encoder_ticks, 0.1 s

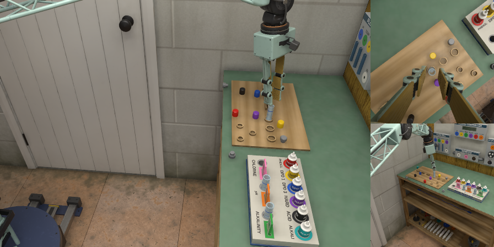R joints -22 74 38 -10 65 70, 1084 360 119, 12 -13 -98, -70 -71 1, 34. Torso joints 221. Camera 887 -666 821, -9 76 -64, 99 11 0
1801,2891,2475,1931,2787,2847,34,221

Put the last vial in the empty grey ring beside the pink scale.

1802,2888,2482,1933,2780,2846,34,221
